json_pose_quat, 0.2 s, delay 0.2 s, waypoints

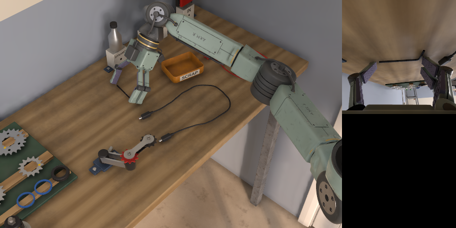R 867 -209 15, 25 55 -80, -87 49 7, 104. Camera 360 633 940, 27 -63 -72, -92 -39 0
{"arm": {"position": [0.867, -0.209, 0.015], "rotation": [0.257, -0.468, 0.824, 0.189], "gripper": 0.104}}

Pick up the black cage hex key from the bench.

{"arm": {"position": [0.866, -0.209, 0.014], "rotation": [0.254, -0.467, 0.825, 0.193], "gripper": 0.086}}
